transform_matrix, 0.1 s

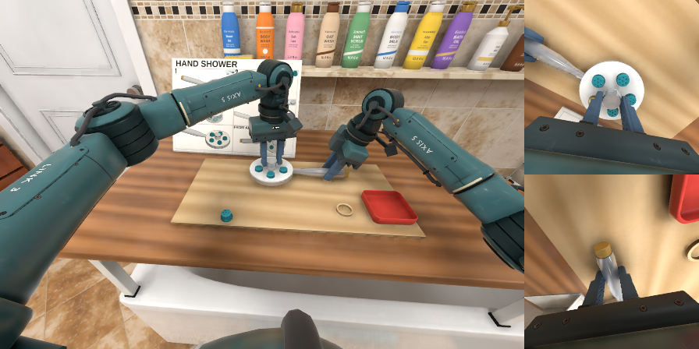R 572 -99 26, 10 33 -94, -99 -7 -13, 25. L 560 58 57, 1 0 -100, -40 92 -1, 31. Base. Camera 115 14 352, 78 12 -61, 16 -99 0
right matrix: 0.107 -0.990 0.096 0.572 -0.942 -0.070 0.329 -0.099 -0.319 -0.126 -0.939 0.026; gripper: 0.025
left matrix: -0.916 -0.402 0.012 0.560 -0.402 0.916 -0.001 0.058 -0.010 -0.005 -1.000 0.057; gripper: 0.031
base: 0.000 0.000 0.000

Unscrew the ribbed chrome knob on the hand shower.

right matrix: 0.105 -0.990 0.096 0.572 -0.942 -0.068 0.329 -0.099 -0.319 -0.125 -0.939 0.026; gripper: 0.000
left matrix: -0.820 -0.573 0.011 0.560 -0.573 0.820 0.002 0.059 -0.010 -0.005 -1.000 0.057; gripper: 0.001
